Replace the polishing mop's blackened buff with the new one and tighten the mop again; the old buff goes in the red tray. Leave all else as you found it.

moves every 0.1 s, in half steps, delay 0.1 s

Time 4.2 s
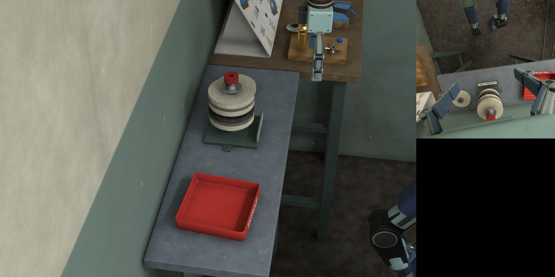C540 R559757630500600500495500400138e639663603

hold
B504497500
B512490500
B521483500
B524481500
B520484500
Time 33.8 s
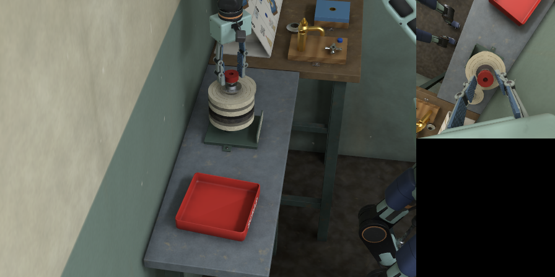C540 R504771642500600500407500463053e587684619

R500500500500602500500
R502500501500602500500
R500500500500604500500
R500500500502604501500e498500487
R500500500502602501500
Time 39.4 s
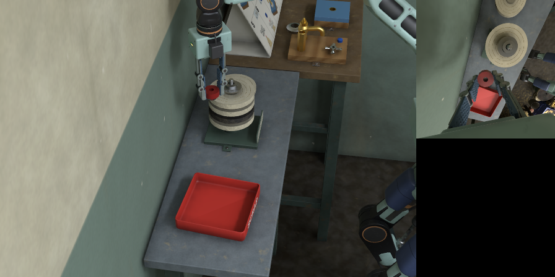C540 R490770620500600500593500536038e578695627

R485596476499532502500
R491598486499530502500
R496600491500530500500
R497600494500530500500e480534503
R497594496501530503500e480534503
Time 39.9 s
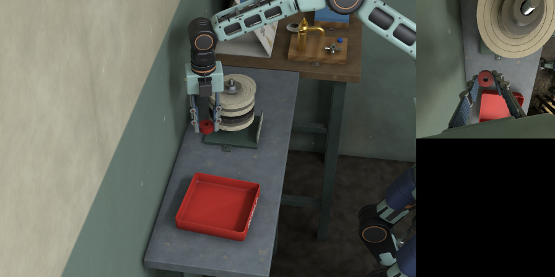C540 R487799614501600500600499504038e569706625

R499578497501530503500
R501558498500526500500
R500536500500514500500
R500524500500506500522
R500510500
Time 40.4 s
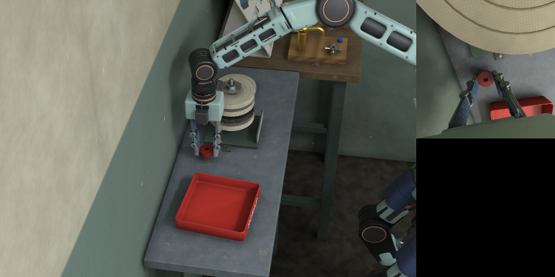C540 R486816613500600500599500483038e566712624

hold
hold
hold
hold
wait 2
R500472500500488500500
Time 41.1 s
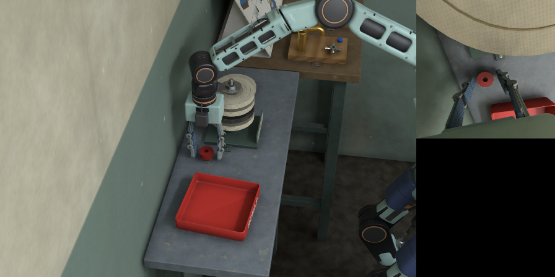C540 R486817613500600500598500482060e566712624

R500440500500478500500
R499410502500474500500
R502398501500474500500
R501394503500476500500
R502390505500474500540
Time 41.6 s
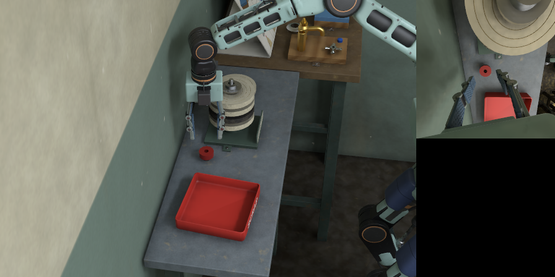C540 R486793614499600500600501505060e572703625

R506396510499474497540
R510406514499474497540
R514436521500474500540
R522466532500474500540
R535488554501476498540
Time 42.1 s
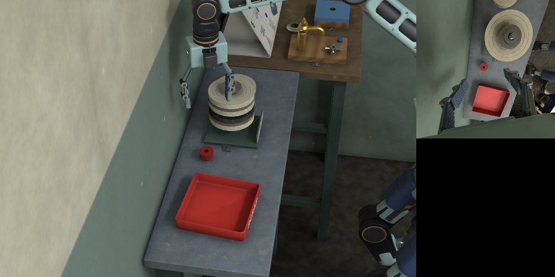C540 R490772619500600500595500530112e578696627

R545498573500476500500
R552500581498476499500
R554500582498474499500
R541506564500474500500
R526510541501478498500
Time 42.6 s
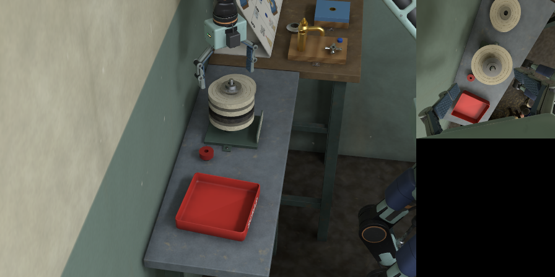C540 R503772639499600500585501553138e590688638

R512508520501486498500
hold
hold
hold
R500522500
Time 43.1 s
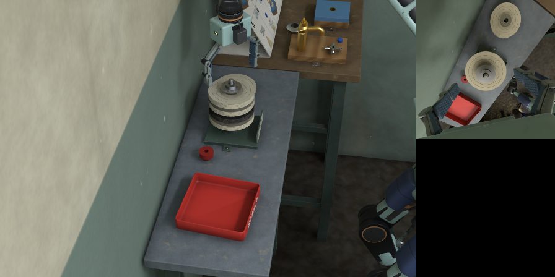C540 R504773642500600500582500558138e591688639

R500544500
R500560500
R500568500
R500570500
R500568500e485522515
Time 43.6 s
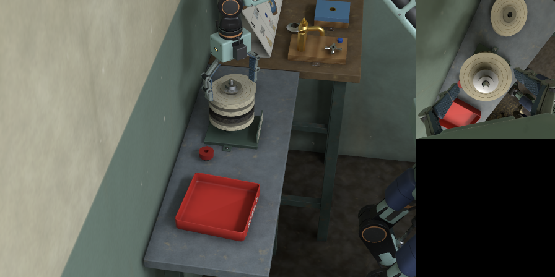C540 R504787642500600500582500558138e588691641

R500556500e488520514
R500544500e489514508
R500530500e491508504
R501522498e494508503
R500512500
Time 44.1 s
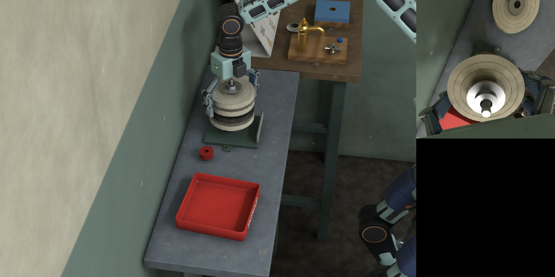C540 R504801642500600500582500558138e585696644

hold
hold
R500500500500500500477
R500500500
hold
hold
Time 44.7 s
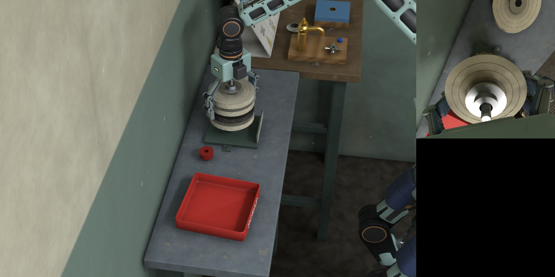C540 R504801642500600500582500558130e585696644

hold
hold
hold
hold
R498484499
R498466499
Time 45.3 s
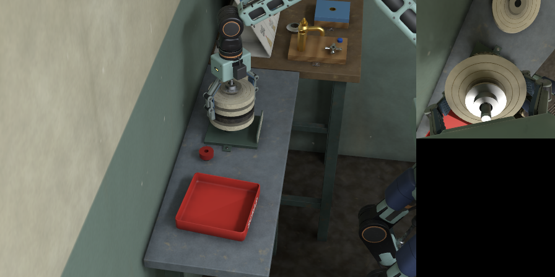C540 R504801642501600500582499558129e585696643

R499438502
R500420500
R500408500
R499408502
R500416500
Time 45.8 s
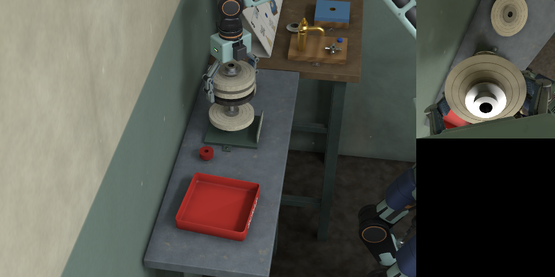C540 R504783642500600500582500558129e589691642

R499430497
R497446480
R494462459
R490472429
R489478409
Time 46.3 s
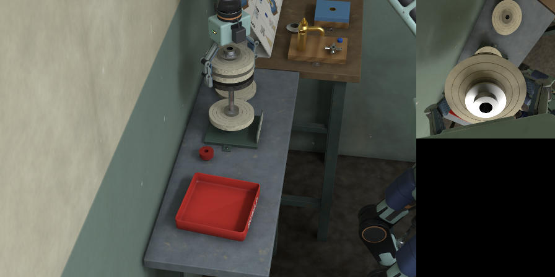C540 R503768633500600500582500558129e590687636

R488486397
R488492394
R486496398
R486500398
R488506397
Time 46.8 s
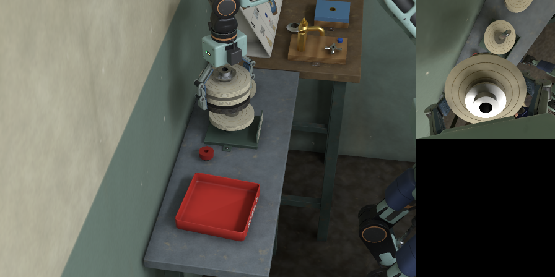C540 R500767607500600500582500558129e586687626

R487512399
R489522400
R487534403
R489546413
R492558421
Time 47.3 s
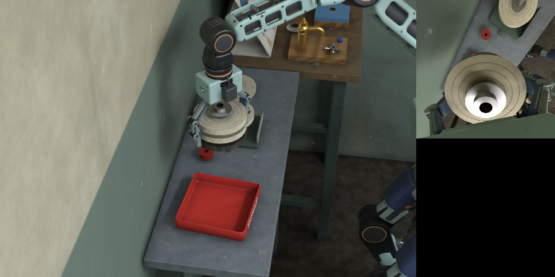C540 R496776577501600500582499558129e576694611

R493572431
R493584444
R495592461e469542486
R498594474
R500580487
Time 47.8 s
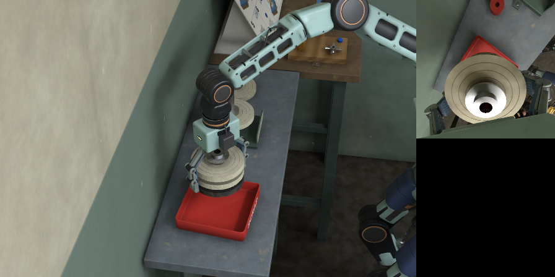C540 R495801564501600500582499558129e568705605

R500560496
R501528498
hold
hold
hold
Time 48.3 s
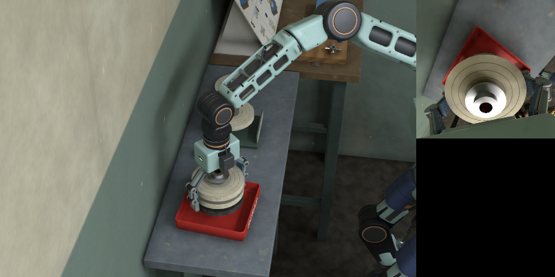C540 R495810563500600500582500558129e566709604

hold
hold
R502494501
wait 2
R502514501
R503534499
R501540498
R501530498
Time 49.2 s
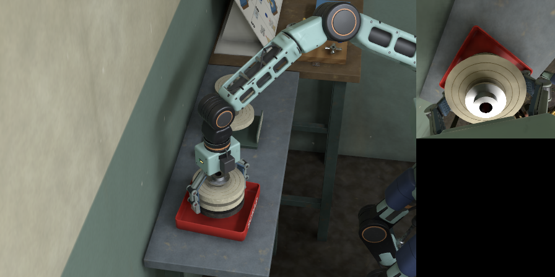C540 R495814563500600500582500558129e565710604

R501520498
R502518501500500500510
R502508501
hold
hold
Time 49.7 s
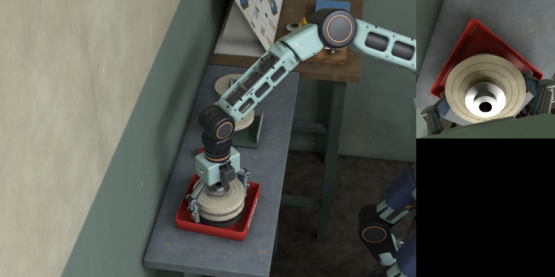C540 R495820563500600500582500558138e563713604

R500502500
R500502500
hold
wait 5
R500502500
hold
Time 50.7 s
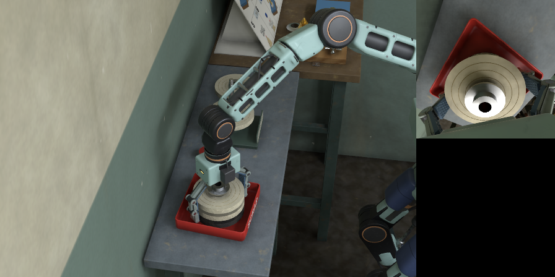C540 R495820563500600500582500558138e563714604

hold
hold
R500470500
R500440500
R500412500
R500398500
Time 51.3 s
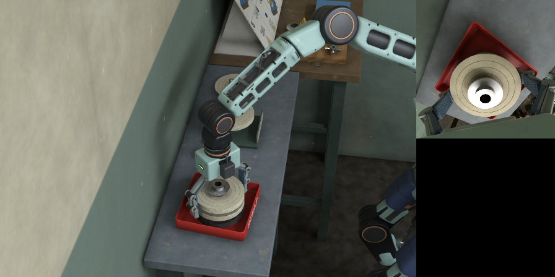C540 R495812563500600500582500558138e566708604

R499390502
R501392507500500500460
R501400521500500500460
R502404539501502498460
R506418562501502498460
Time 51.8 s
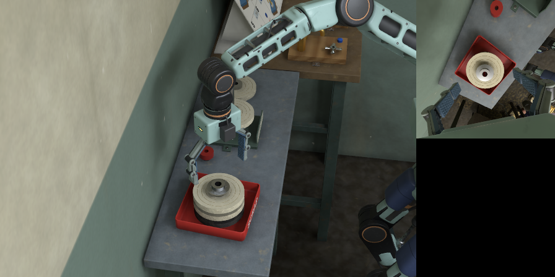C540 R495785565499600500582501558129e572699605

R510436580500500500460
R512454599500500500462
R512472603
R512488603
R512496608e521490554
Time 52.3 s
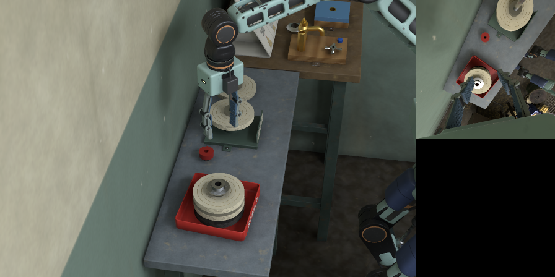C540 R497769587499600500582501557064e580690616

R512500610
R512502610
R512500610
R512500610
R512500608
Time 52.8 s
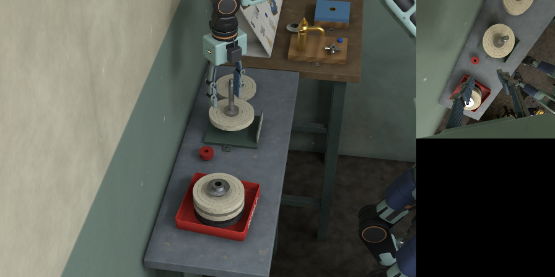C540 R501769620500600500582501557064e588687632

R512500608
R513500608
R513500608
R512500608
R512502608
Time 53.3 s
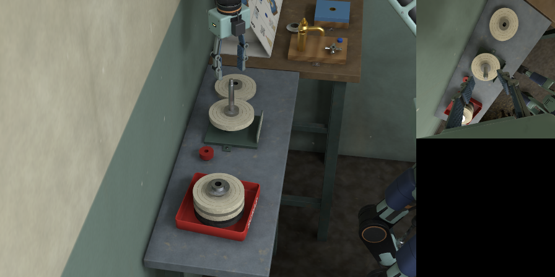C540 R504769651500600500582500557064e591690643

R512508606
R512516603
R512534603
R511554591
R509574574
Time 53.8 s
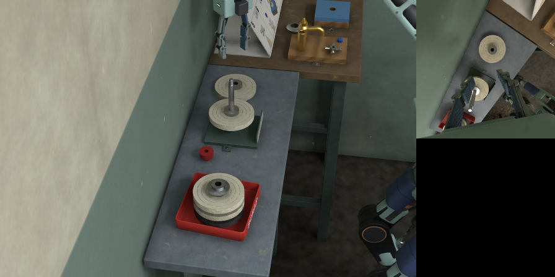C540 R507773677500600500582500557064e591696652

R506588557
R504598540
R502600526
R502590514
R502568505
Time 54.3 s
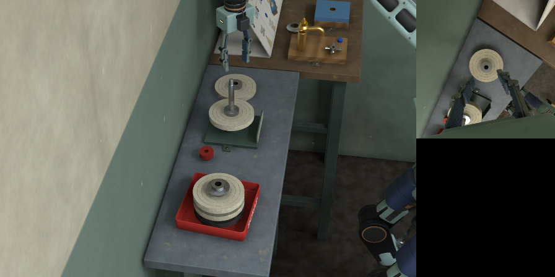C540 R508799692500600500582500557064e587710661

R500536500
hold
R500500500
hold
R500502500
R499518502
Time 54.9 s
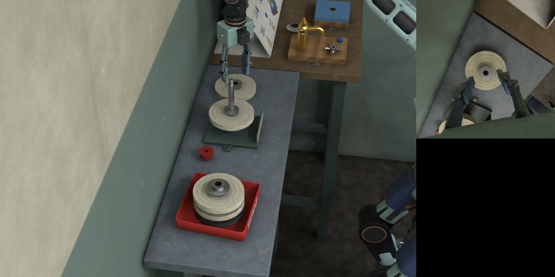C540 R508806692500600500582500557064e587711662

R500534504
R500536504
R500526500500498500500e497516510
hold
R500504500
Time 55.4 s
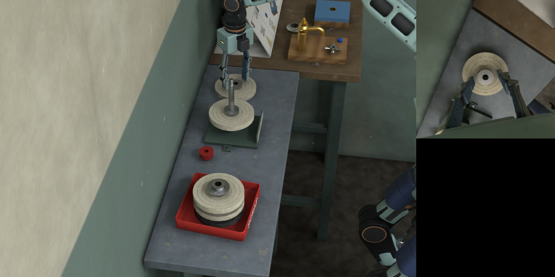C540 R508814693500600500582500558064e586715664

hold
R500500500500500500464
hold
hold
hold
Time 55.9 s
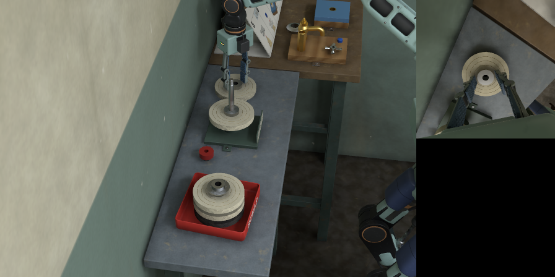C540 R508814693500600500582500558043e586715664

hold
hold
hold
hold
R500480500
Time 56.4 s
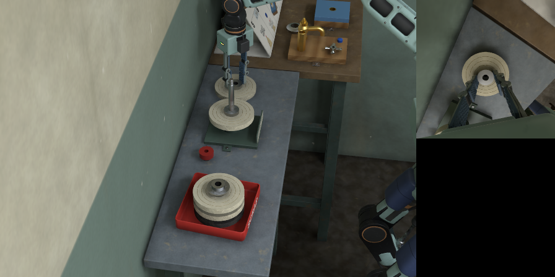C540 R508814693500600500582500558042e586715664

R500458500
R500432500
R499416497
R498404490
R498400483
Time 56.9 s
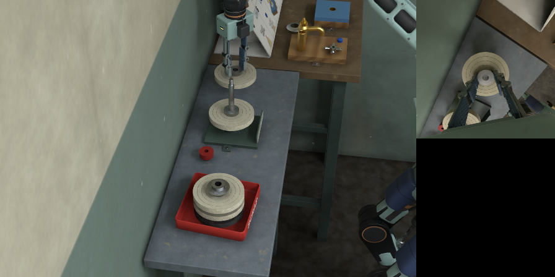C540 R508795692500600500582500558042e588707661

R497404476
R497410467
R495416453
R497424442
R493436427
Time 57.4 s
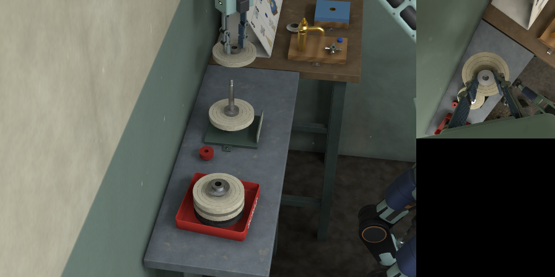C540 R507773683500600500582500558042e590700655

R493452415
R492472408
R493486406
R492496403
R492498403
